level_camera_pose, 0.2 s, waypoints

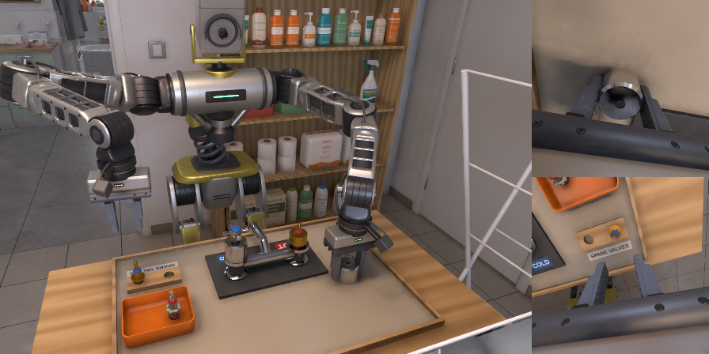R -276 442 654, 0 100 0, -97 0 -26, 36. L 197 571 675, 0 100 1, -94 0 -33, 49. Base. Camera 1437, 1 44 90, 100 -2 0
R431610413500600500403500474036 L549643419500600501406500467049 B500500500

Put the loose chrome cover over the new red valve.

L546635420500600500406500467039
